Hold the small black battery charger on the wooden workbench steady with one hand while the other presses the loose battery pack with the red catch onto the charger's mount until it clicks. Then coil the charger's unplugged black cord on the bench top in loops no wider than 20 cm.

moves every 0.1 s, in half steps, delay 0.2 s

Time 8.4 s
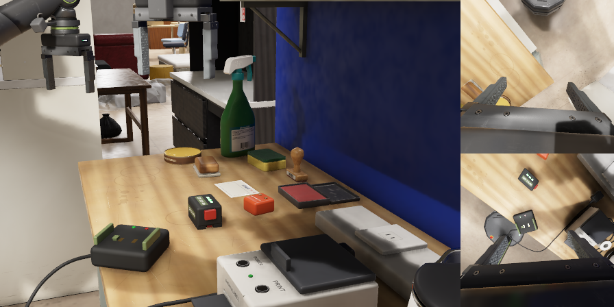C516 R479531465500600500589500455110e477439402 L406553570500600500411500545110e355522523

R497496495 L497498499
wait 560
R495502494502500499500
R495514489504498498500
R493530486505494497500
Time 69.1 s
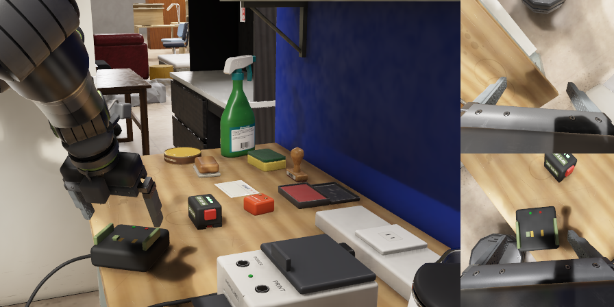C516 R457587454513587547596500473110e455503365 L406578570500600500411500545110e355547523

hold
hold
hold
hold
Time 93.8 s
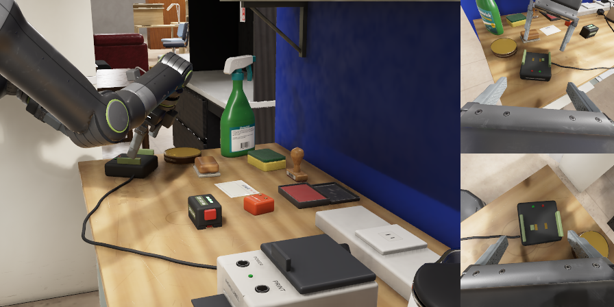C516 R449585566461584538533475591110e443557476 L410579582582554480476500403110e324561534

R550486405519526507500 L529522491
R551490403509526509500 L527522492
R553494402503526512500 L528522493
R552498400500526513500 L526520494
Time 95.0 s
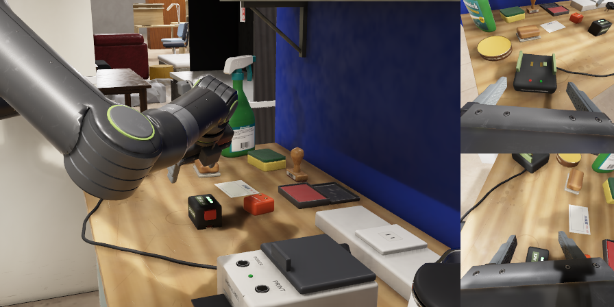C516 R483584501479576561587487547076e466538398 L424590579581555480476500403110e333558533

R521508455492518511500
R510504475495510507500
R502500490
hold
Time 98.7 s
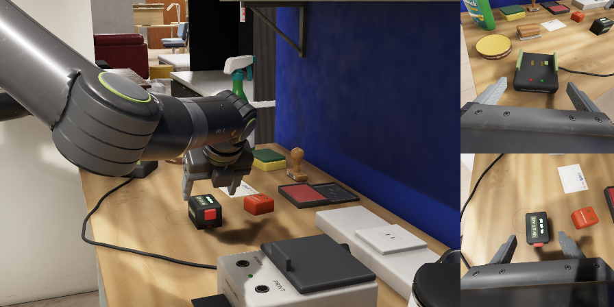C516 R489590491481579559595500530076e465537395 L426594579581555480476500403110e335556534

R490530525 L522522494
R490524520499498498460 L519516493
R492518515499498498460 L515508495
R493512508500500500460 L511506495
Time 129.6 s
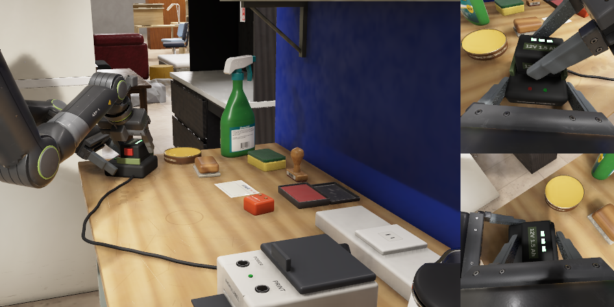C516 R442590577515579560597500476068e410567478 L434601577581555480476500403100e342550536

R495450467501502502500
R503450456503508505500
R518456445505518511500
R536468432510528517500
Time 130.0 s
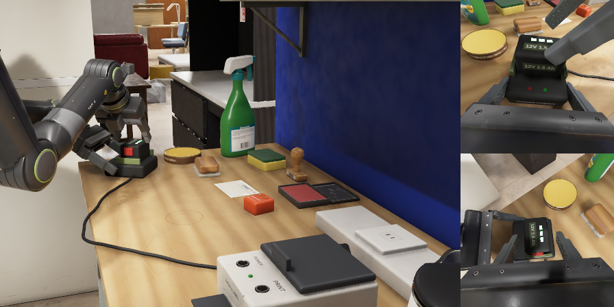C516 R442581570515578560596502473068e410569475 L434601577581555480476500403100e342550536

R556480422511538523500
R569490416510544526500
R576496413510546526500
R578500412508548527500
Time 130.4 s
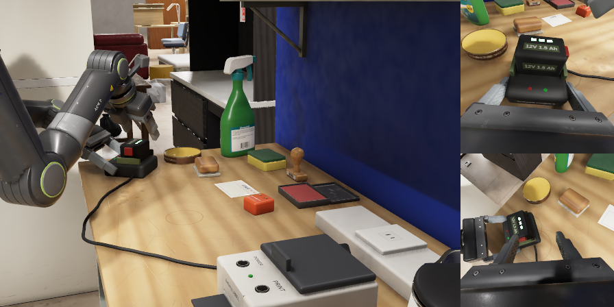C516 R453576554519576561584520449068e420573462 L434601577581555480476500403100e342550536

R578502412506548526500
R578504412503548525500
R577506410499548525500
R579508409497550526500
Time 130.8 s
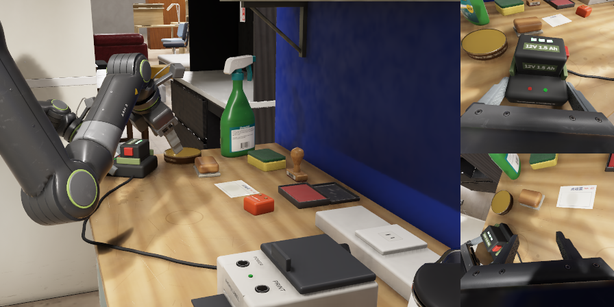C516 R471576534526578557554537424068e439570441 L434601577581555480476500403100e342550536

R579508409495554527500
R577508410495558527500
R576510408494560525500
R576510408494564525500
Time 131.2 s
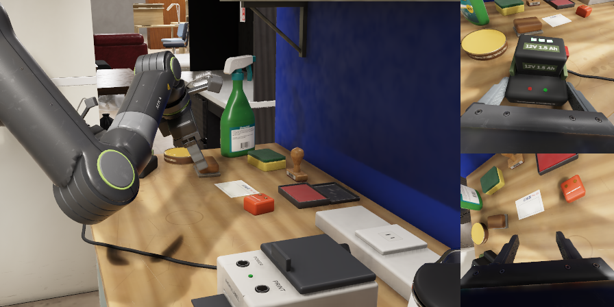C516 R489579513530585543510542410068e457558423 L434601577581555480476500403100e341550536

R576508408495570527500
R573508407496574524500
R571506408498578523500
R566506411498580523500
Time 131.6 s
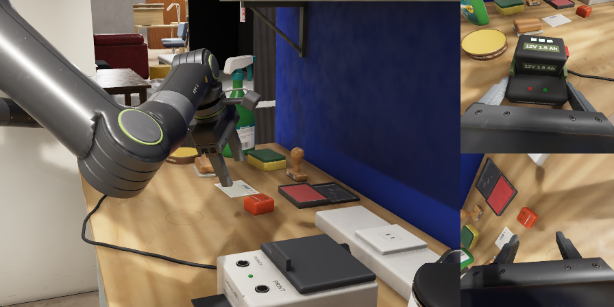C516 R506581493530593523455535418068e468543411 L434601577581555480476500403100e341550536

R562506413499582521500
R560506416501584520500
R558506421502584519500
R554506423503584516500
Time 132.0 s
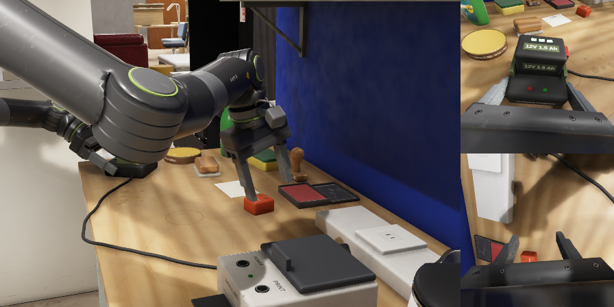C516 R521583473522597506410522463068e474531405 L434601577581555480476500403100e341550536

R551504425504584513500
R546502429504584513500
R543502433504584513500
R540502439506578513500
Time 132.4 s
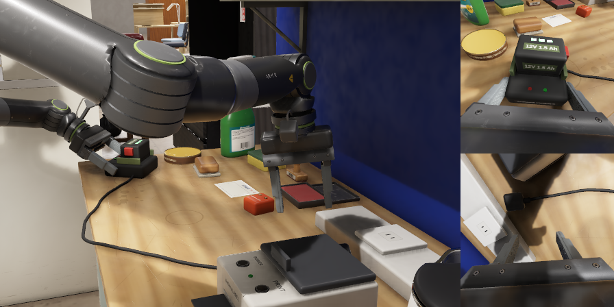C516 R533585457510599499404510527068e476524404 L434601577581555480476500403100e341550536

R530500448505566511500
R523500460503550507500
R513498476502530504500
R504498489
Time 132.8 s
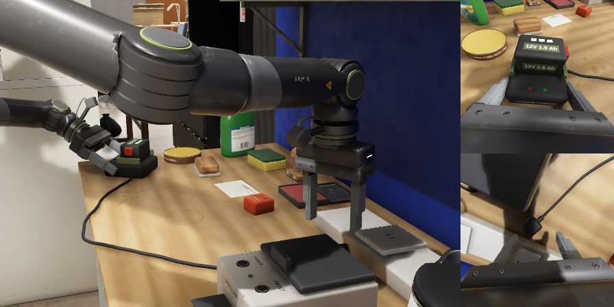C516 R541586445500600500430500571068e478522406 L434601577581555480476500403100e341550536

R498496496499502498500
hold
hold
hold
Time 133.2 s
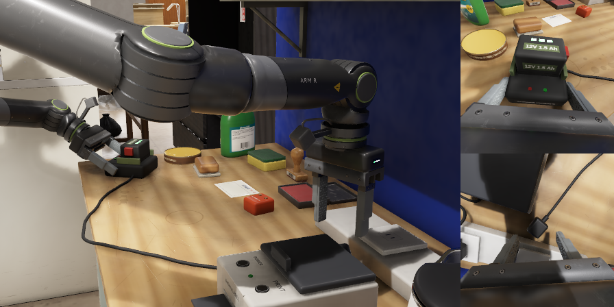C516 R542586444500600500434500575068e478521406 L434601577581555480476500403100e341550536

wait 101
R492502497504498498500
R489510496505496496500
R491518495505494493500
R493526495507494492500
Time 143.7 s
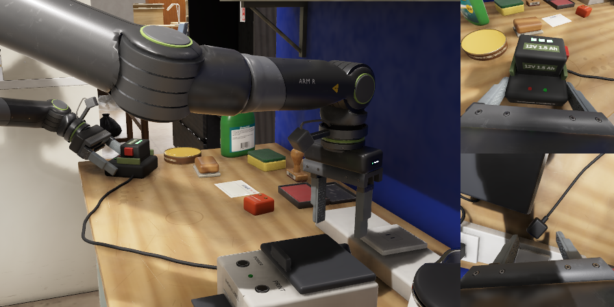C516 R541587444502600501433500574068e478521404 L434601577581555480476500403100e341550536

R494534496508494494500
R496538500508496494500
R498534501506498495500
R498528501503500496460
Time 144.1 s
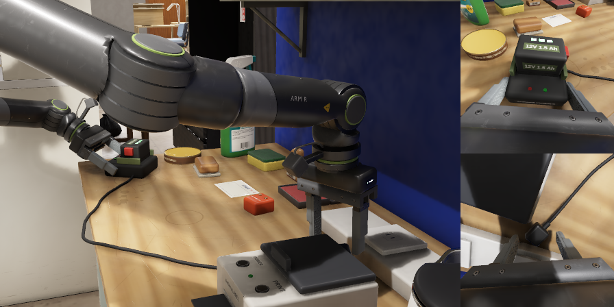C516 R540595444507600507430500571068e475525401 L434601577581555480476500403100e341550536

R498518501501500497460
R497510499501500497460
R497502499
R496500497500500500460
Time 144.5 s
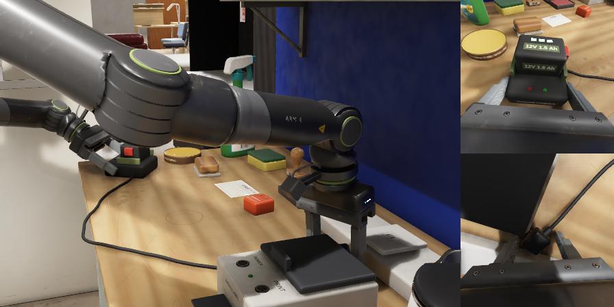C516 R541600444509599509429500571056e474528402 L434601577581555480476500403100e341550536

hold
hold
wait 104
R494496501
R492492506499496498500
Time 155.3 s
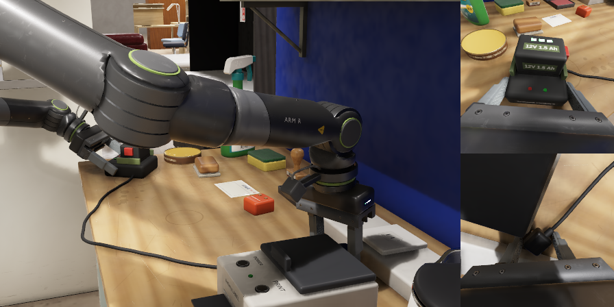C516 R541600444509599509429500571054e474528403 L434601577581555480476500403100e341550536

R485486516498486496500
R475482527498476496500
R465484539497464495500
R459486548497454493500
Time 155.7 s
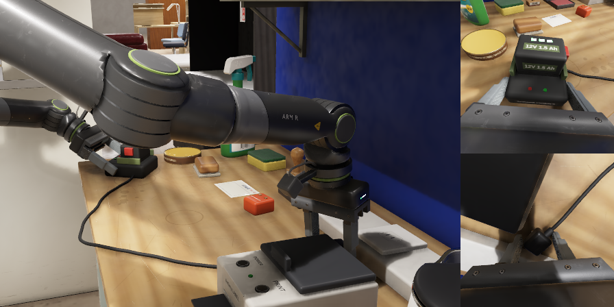C516 R538599448510599508422502563054e474528401 L434601577581555480476500403100e341550536

R452490554498446492500
R448492558500440491500
R442496559503432492500
R440496560505426491500
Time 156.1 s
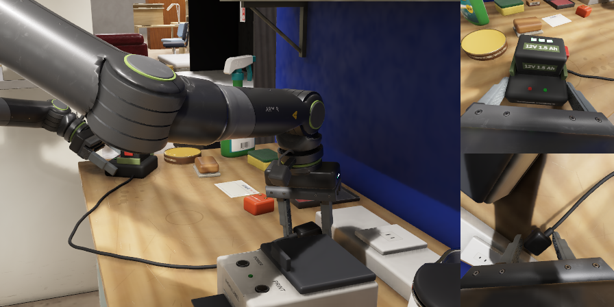C516 R528597460512599511404509527054e472530400 L434601577581555480476500403100e341550536

R435496560505420493500
R428496559505416496500
R419496558504412498500
R412498557502410499500
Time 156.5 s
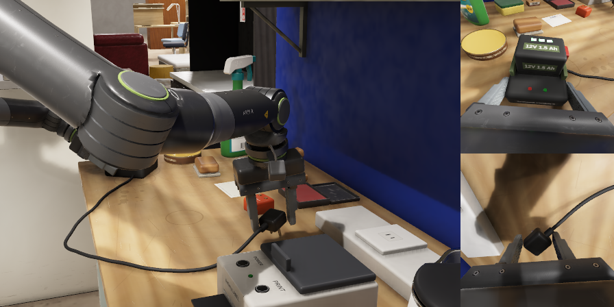C516 R514597474508598521407514467054e469535401 L434601577581555480476500403100e341550536

R409498555500408500500
R408498553500406500500
R407498551500406500500
R406496549500408500500
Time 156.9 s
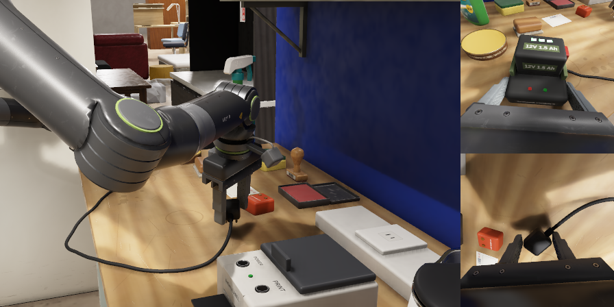C516 R495597487493597521452515414054e466545409 L434601577581555480476500403100e341550536

R409496546500408496500
R412498542503408492500
R416498538506410488500
R421498533507414483500
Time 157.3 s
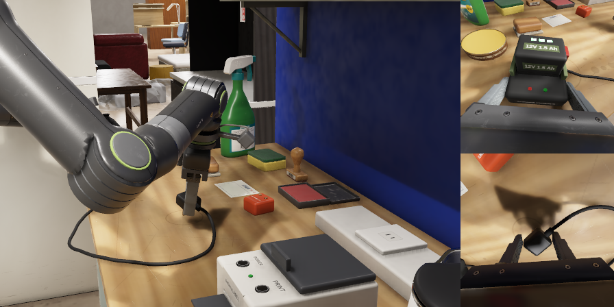C516 R475597498483598513521516403054e458558424 L434601577581555480476500403100e342550536

R428498530510420480500
R435498527510426480500
R443498520510434480500
R450498517511440477500
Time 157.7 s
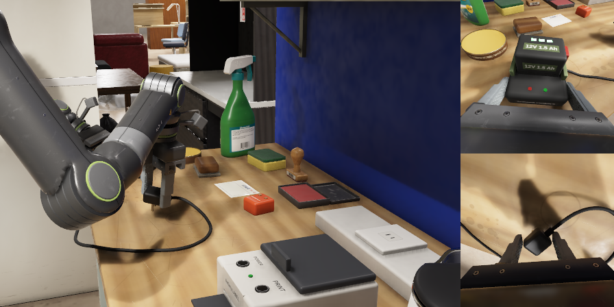C516 R459597505491599511575514436054e443568434 L434601577581555480476500403100e342550536

R456498514511446477500
R460498514509450478500
R463498511508452479500
R464498508506452480500
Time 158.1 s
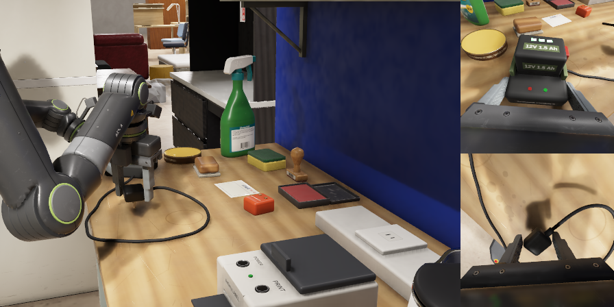C516 R450597509502599517596503474054e427575438 L434601577581555480476500403100e342550536

R465498506502452481500
R468498502499452483500
R470498501494454483500
R471498500491454482500
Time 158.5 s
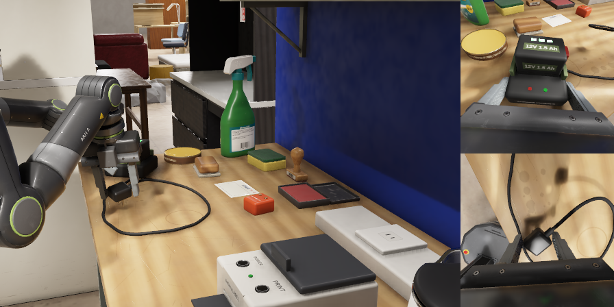C516 R443597511509597521599489511054e412578440 L434601577581555480476500403100e342550536

R473498500488450484500
R475498499484444485500
R479500499479438488500
R486500498472434489500
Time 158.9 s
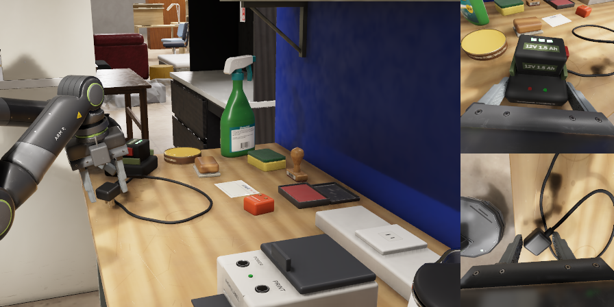C516 R437597511513598516585480549054e399578445 L434601577581555480476500403100e342550536

R494500496469428486500
R503498496471424485500
R515496495475424485500
R526496494480424485500
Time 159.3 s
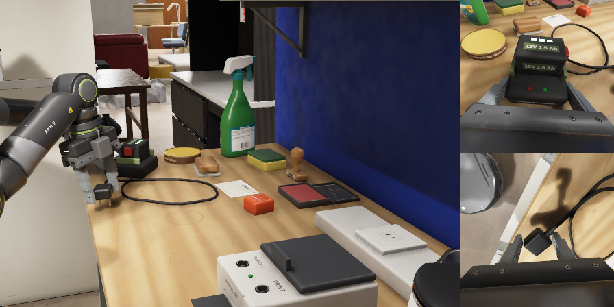C516 R436597510518598502545490589054e394577453 L434601577581555480476500403100e342550536

R539496493486426485500
R548496490490428487500
R557498490489432492500
R565500491488436494500
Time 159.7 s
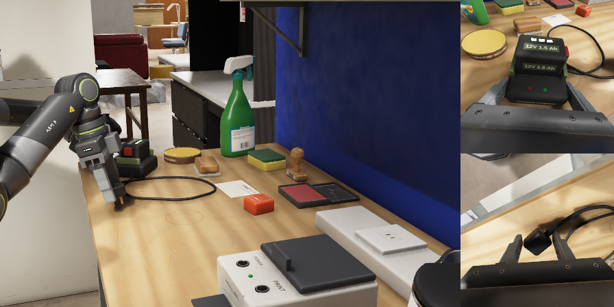C516 R444596509527596503488500599054e399578450 L434601577581555480476500403100e342550536

R571500491486446498500
R574500492486460502500
R570500493488476508500
R565504493492492511500
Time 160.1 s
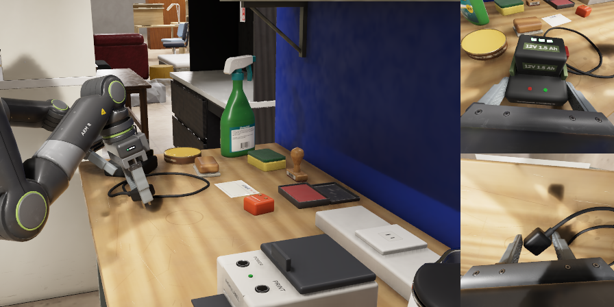C516 R462597507526597503448511584054e421576444 L434601577581555480476500403100e342550536

R556508496494506512500
R543508497497514512500
R528508498501514511500
R517506499502510508500
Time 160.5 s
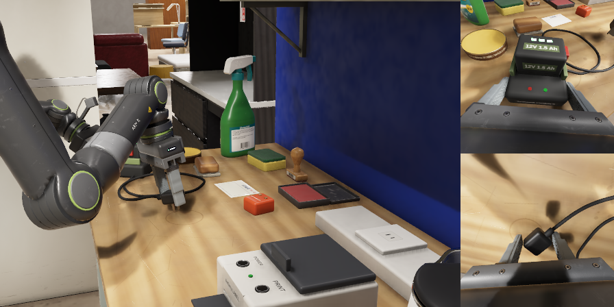C516 R473599506517598499450510586054e440570442 L434601577581555480476500403100e342550536

R510504497502506504500
R504504498501502502500
R501504497
hold
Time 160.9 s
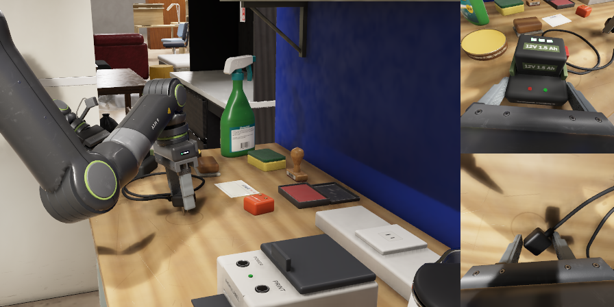C516 R476600506513599500454506588054e444568441 L434601577581555480476500403100e342550536

hold
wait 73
R497498499500500500500
hold
hold
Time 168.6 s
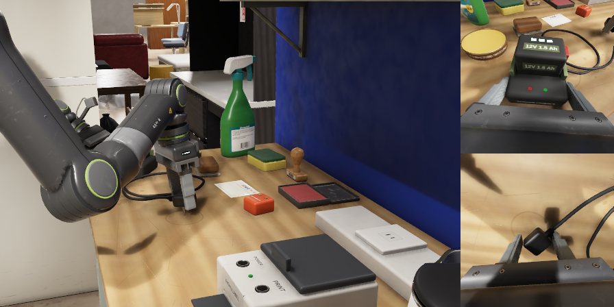C516 R477600506513599500454506588054e444568441 L434601577581555480476500403100e342550536

hold
hold
R497498499500500500518
hold
hold
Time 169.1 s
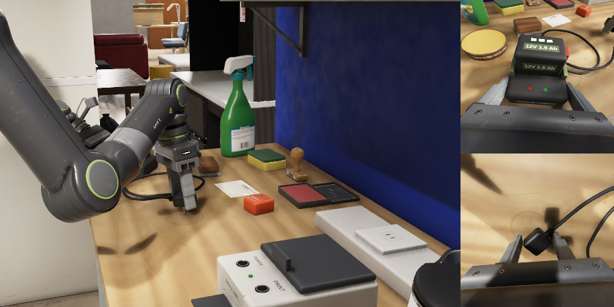C516 R477600506513599500454506588054e444568441 L434601577581555480476500403100e342550536

hold
hold
hold
hold
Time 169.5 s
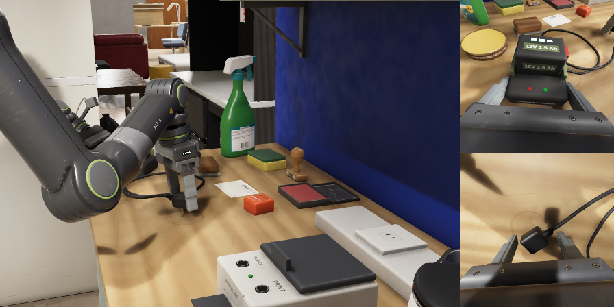C516 R477600506513599499454506588072e444568441 L434601577581555480476500403100e342550536

hold
R497500499
R498502496
R498496496
R497484499502500499500
R498474501505506497500
R498466501508516498500
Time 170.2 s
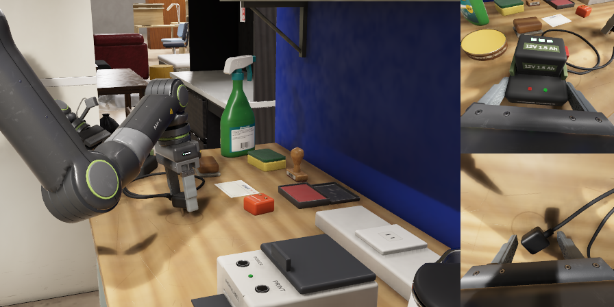C516 R477599506513599500454506588072e444567441 L434601577581555480476500403100e342550536

R498464501513532498497
R498468501516550497500
R497476499517568499500
R497482499519584502500
